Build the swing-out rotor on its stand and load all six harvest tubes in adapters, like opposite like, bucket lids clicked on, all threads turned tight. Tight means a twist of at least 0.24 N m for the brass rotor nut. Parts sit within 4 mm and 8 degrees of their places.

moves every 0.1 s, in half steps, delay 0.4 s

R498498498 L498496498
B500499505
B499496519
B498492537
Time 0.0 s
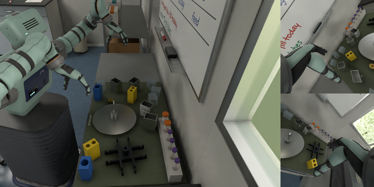C538 R444619403500600500597500477081t513490603i518589604m503590605e393591341 L475614508500600500403500523081t513510603i518411604m503410605e425608571

B498488552
L494496499 B498486559
B498486560
R498498498 B499488556
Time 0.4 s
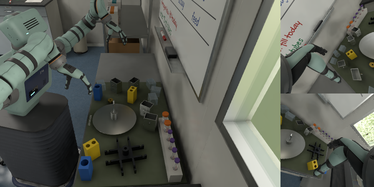C538 R446619406500600500598500481081t513490603i518589604m503590605e396591341 L473614512500600500402500519081t513510603i518411604m503410605e422608572

B499490544
B499494528
hold
hold
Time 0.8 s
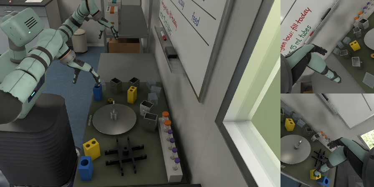C538 R451619418500600500600500499081t513490603i518589604m503590605e413591346 L459613527500600500400500501081t513510603i518411604m503410605e399608578

hold
hold
hold
R512514483500498500500
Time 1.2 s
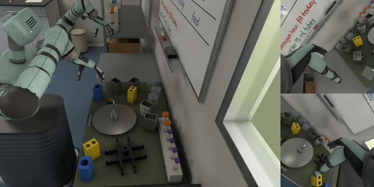C538 R453619424500600500600500506081t513490603i518589604m503590605e423591350 L453614533500600500400500494081t513510603i518411604m503410605e387608580

R527532468
R538552455500496500500
R545566448500494500500
R547574444500494498500
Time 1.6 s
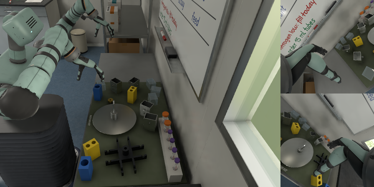C538 R454619424500600500600500506081t513490603i518589604m503590605e423591350 L453614533500600500400500494081t513510603i518411604m503410605e387608580

R547574444500494498500
R547576444500494500500
R547576444500496500500
R549576446500494498500
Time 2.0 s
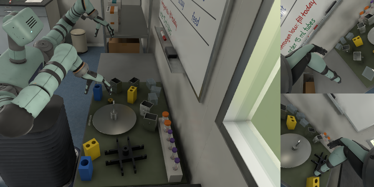C538 R463633414499600500600501509081t513490603i518589604m503590605e420599342 L453614533500600500400500494081t513510603i518411604m503410605e387608580

R549576446500494498500
R547576446500494498500
R547576448500496498500
R545574450500496498500
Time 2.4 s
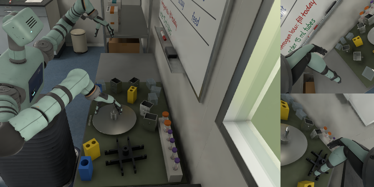C538 R474650402499600500599501514081t513490603i518589604m503590605e415609334 L453614533500600500400500494081t513510603i518411604m503410605e387608580

R540568456500496498500
R529550467500496498500
R518532480
R509516491
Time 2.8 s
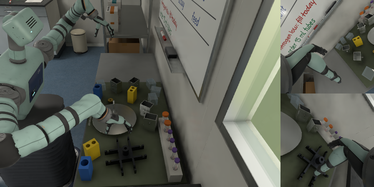C538 R486668390500600500598500518081t513490603i518589604m503590605e413617330 L453614533500600500400500494081t513510603i518411604m503410605e387608580

R502504498500500500500
hold
R498498500
hold
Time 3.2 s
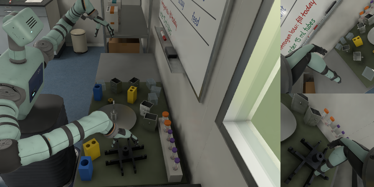C538 R492678384500600500598500520081t513490603i518589604m503590605e413622330 L453614533500600500400500494081t513510603i518411604m503410605e387608580

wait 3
R498494502
R496492502
hold
hold
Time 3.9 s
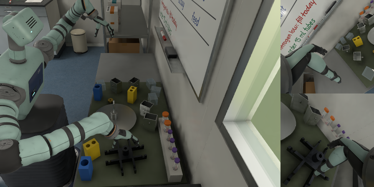C538 R492679383500600500598500520081t513490603i518589604m503590605e414622330 L453614533500600500400500494081t513510603i518411604m503410605e387608580

hold
R500528502500498500500t500505501i500495501m500495500
R502556502
R502560502t500504501i500495501m500495500
R500552500t500506500i500495500m500495500
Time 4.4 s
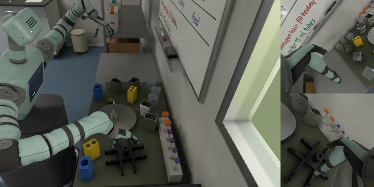C538 R492678384500600500598500520081t513490603i518589604m503590605e414622330 L453614533500600500400500494081t513510603i518411604m503410605e387608580

R498534500i500495500m500495500
R496516502t500504500i500496500m500495500
R496504500t500505500i500496500m500495500
Rt500505500i500501500m500495500
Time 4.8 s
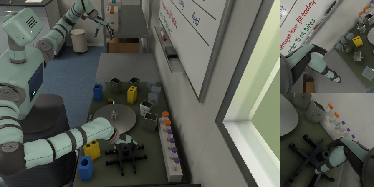C538 R492688384500600500598500521077t513494604i518584605m503585605e415627330 L453614533500600500400500494081t513510603i518411604m503410605e387608580

R498498500498500500500t500505500i500501500m499500500
Rt500505500m500501500
Ri500497500m500498500
Rt501515500i500490501m500494500
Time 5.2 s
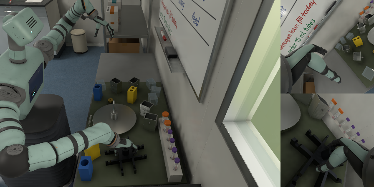C538 R492693384500600500598500521066t513500605i518579605m504579605e416629331 L453614533500600500400500494081t513510603i518411604m503410605e387607580

Rt501525497i500483500m500490499
Rt501528496i499482500m500489499
Rt501528495i499482499m500488499
hold
hold
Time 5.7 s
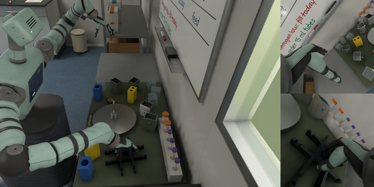C538 R492694384500600499598500521059t513506605i518577606m503577605e416629331 L453614533500600500400500494081t513510603i518411604m503410605e387608580

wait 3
R498472500 L502512482500504500500t500495501i500505501m500506500
R498446502 L506528462500510500500t500489501i500511501m500511500
R495424516500502498500 L507544446500516500500t500489501i500512501m500512500
R489410535 L508558436500518500500t500488500i500511500m500512500
R481412554500504500500 L508566432500520500500t500495500i500502500m500502500
R477422570500506500500 L510568433498520498500t501475498i500516499m500508499
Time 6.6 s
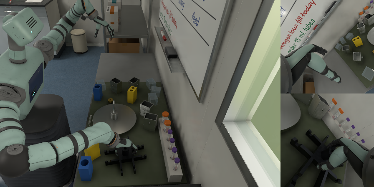C538 R492692384500600499598501521058t513506604i517577605m503577605e416628331 L454615531500600500400500496081t513509604i518413605m503412605e388608580

R477428578500506500500 L512570433498520500500t500497500i500503500m500504500
R474432580500506500500 L510570433498520500500t500499500m500502500
R474438582500506500500 L510570433498520500500t500507500i500497500m500501500e559562471
R472440584500506500500 L510568433500520500500t500503500m500501500
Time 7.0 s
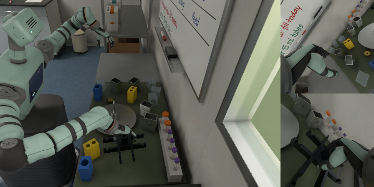C538 R490676391500600500598500519058t513506604i517577605m503577605e417622332 L456627518499600501400499509058t513496605i518426606m504425605e397613578

R472442584500506500500 L510570433500520498500
R472448586500504500500 L508570432498520498500
R472454590502504500500 L508570434498520500500
R472462590502506500500 L510574439500520500500
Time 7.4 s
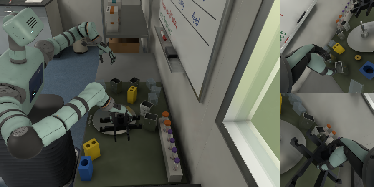C538 R485662408500600499599500514058t513506604i517577605m503577605e425617339 L460644503499600500403499524048t513489605i518430606m504429605e409624573

R472484586500506500500 L506582458500514498500e513584469
R475504574500504500500 L502590480498508498500
R482518546 L499588494
R490520519500502498500 L498580498
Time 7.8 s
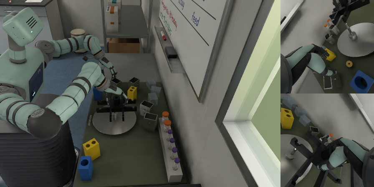C538 R479652427500600499600500510058t513506604i517577605m503577605e435611353 L463660488499600500408499538048t513491605i518430605m504430605e420637565

R496514504 L496560500
L496538500
R498496498 L498518500
L498506500
